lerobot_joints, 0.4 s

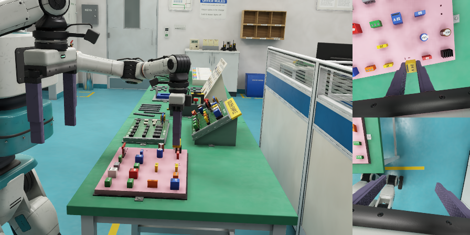R joints 111 66 -83 117 -69 110 -126, 360 -301 1061, 0 0 -100, 0 -100 0, 128. L joints 76 34 -68 83 77 -102 51, 531 200 900, 0 0 -100, -9 100 0, 25. Torso joints 333. Base. Camera 753 -1013 1280, -18 96 -24, 98 19 3
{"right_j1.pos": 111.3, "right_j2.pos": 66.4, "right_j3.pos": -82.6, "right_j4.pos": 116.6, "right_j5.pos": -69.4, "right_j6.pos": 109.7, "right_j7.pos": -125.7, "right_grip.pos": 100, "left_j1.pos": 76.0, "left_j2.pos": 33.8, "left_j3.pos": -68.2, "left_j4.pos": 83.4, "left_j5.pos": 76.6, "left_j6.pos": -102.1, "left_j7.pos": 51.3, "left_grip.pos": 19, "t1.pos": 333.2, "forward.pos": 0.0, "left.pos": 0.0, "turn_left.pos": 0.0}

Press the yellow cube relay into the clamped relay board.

{"right_j1.pos": 111.2, "right_j2.pos": 66.5, "right_j3.pos": -82.6, "right_j4.pos": 116.6, "right_j5.pos": -69.4, "right_j6.pos": 109.7, "right_j7.pos": -125.7, "right_grip.pos": 100, "left_j1.pos": 74.7, "left_j2.pos": 49.7, "left_j3.pos": -65.2, "left_j4.pos": 93.7, "left_j5.pos": 80.6, "left_j6.pos": -103.5, "left_j7.pos": 24.6, "left_grip.pos": 0, "t1.pos": 333.5, "forward.pos": 0.0, "left.pos": 0.0, "turn_left.pos": 0.0}
